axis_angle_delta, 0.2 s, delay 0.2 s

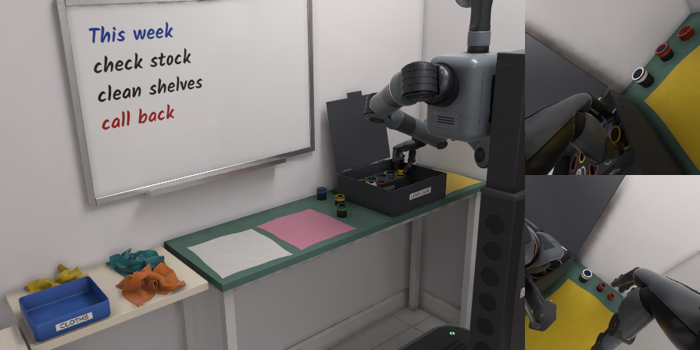R 424 -362 196, 0 0 -100, 100 0 0, 96, tips 17 -13 122, 29 106 123, 6 107 125, -18 107 121. L 467 -166 83, 5 29 -96, -100 -5 -7, 14, tips 17 -25 123, 25 -65 125, 6 -45 64, -14 -42 57. Base. Camera -890 1463 740, 78 -54 -30, -58 -81 -5

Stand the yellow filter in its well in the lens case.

right position: 0.0 0.0 0.0
left position: 0.1 0.0 -0.5; gripper: 0.0; thumb: 0.3 -1.2 -0.3; index: -0.1 1.2 -0.3; middle: 0.0 0.0 0.0; ring: 0.0 0.1 0.1
base: 0.0 0.0 0.0
